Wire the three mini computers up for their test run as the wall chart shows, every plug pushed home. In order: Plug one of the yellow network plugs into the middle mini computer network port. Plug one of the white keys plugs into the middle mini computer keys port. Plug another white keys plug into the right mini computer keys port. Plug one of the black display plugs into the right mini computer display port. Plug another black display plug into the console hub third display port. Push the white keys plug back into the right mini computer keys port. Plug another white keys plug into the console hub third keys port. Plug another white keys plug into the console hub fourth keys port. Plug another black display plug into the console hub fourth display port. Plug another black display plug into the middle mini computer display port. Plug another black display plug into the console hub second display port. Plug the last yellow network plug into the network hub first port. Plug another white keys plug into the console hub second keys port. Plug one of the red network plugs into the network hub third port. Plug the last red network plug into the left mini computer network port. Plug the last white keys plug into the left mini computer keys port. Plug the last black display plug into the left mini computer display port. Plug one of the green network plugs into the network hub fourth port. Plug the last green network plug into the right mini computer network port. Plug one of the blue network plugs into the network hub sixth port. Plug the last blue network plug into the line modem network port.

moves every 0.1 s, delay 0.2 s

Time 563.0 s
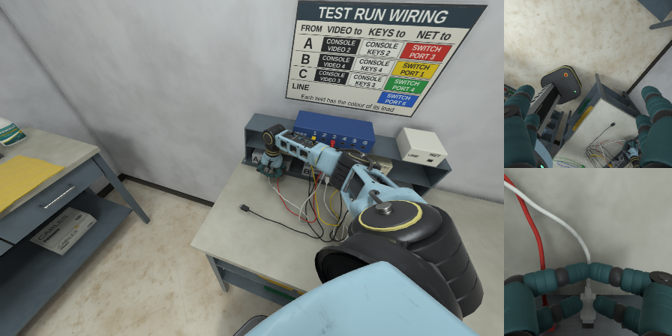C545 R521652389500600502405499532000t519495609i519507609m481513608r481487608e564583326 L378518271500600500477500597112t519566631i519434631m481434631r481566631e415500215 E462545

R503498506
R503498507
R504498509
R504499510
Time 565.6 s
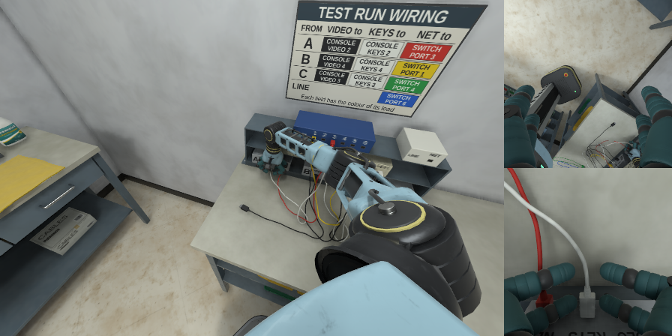C545 R522652393500600503405500532021t519481609i519518609m481519609r481481609e562583327 L378518271500600500477500597112t519566631i519434631m481434631r481566631e415500215 E462545

R494482482
R491476474
R490466471e521487498
R492452476
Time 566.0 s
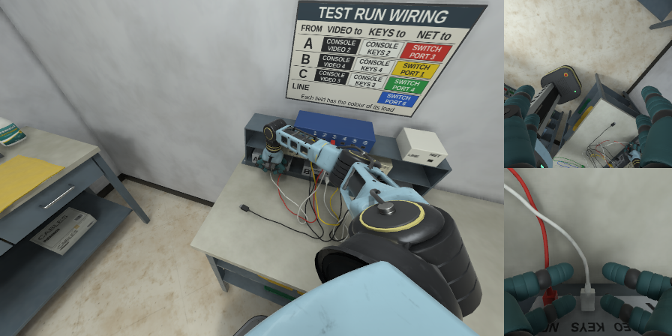C545 R522648391501600503405500532027t519478609i519522609m481521609r481479609e565582326 L378518271500600500477500597112t519566631i519434631m481434631r481566631e415500215 E462545

R496439485
R498430493
R499426497
R496427492499497500500
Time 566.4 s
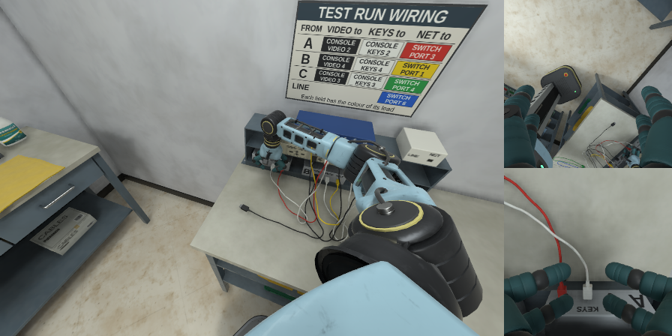C545 R519633383500600504405499533030t519477609i519523609m481523609r481477609e572576326 L378518271500600500477500597112t519566631i519434631m481434631r481566631e415500215 E462545

R490432481499491500500
R483451467498481500500
R476480454498469499500
R474509449497459499500
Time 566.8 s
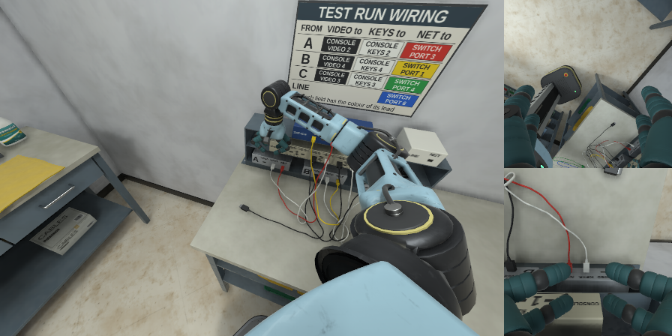C545 R517609380500600503404499529030t519477609i519523609m481523609r481477609e573570328 L378518271500600500477500597112t519566631i519434631m481434631r481566631e415500215 E462545

R476531453497452499500
R481545460496449500500
R486554468496448500500
R488559472497449499500
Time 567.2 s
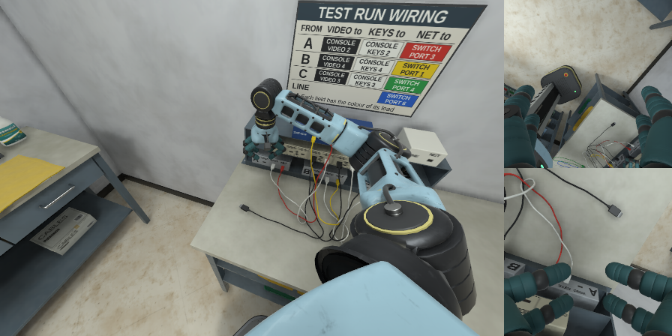C545 R509608365500600502401501487030t519477609i519523609m481523609r481477609e574570327 L378518271500600500477500597112t519566631i519434631m481434631r481566631e415500215 E462545

R488562474498451499500
R487561475498457499500
R487558478499467499500
R488552481499478500500
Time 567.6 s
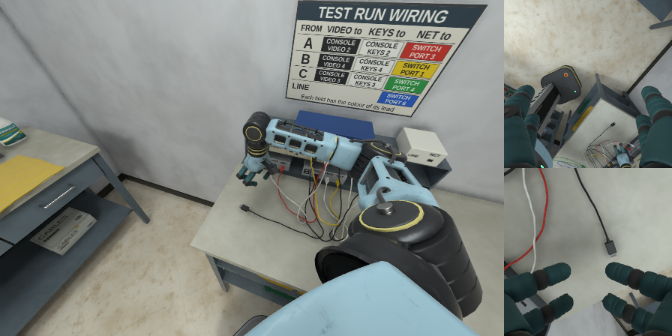C545 R505627355502600499426500433030t519477609i519523609m481523609r481477609e574576325 L378518271500600500477500597112t519566631i519434631m481434631r481566631e415500215 E462545

R490545483
R493536487
R495527490
R497518494
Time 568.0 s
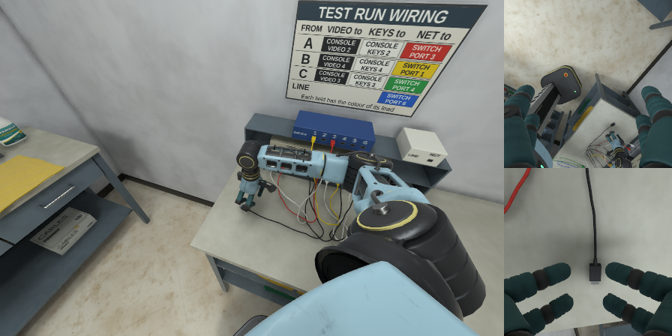C545 R501646349503600497451499413030t519477609i519523609m481523609r481477609e570583324 L378518271500600500477500597112t519566631i519434631m481434631r481566631e415500215 E462545

R499509496501500500500
hold
hold
hold
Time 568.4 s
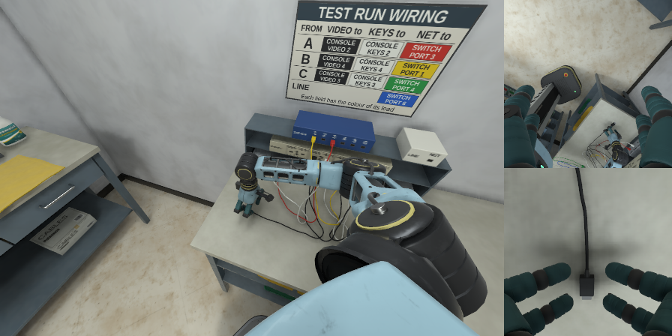C545 R499654346503600498451500413030t519477609i519523609m481523609r481477609e569586323 L378518271500600500477500597112t519566631i519434631m481434631r481566631e415500215 E462545

R499506500500501500500i500499500m500499500r500501500
R499513501500502501500t500502499i500496498m500496498r500504498
R499518501t500501500i500499500m500499500r500501500
R500518501t500501500i500499500e496503500
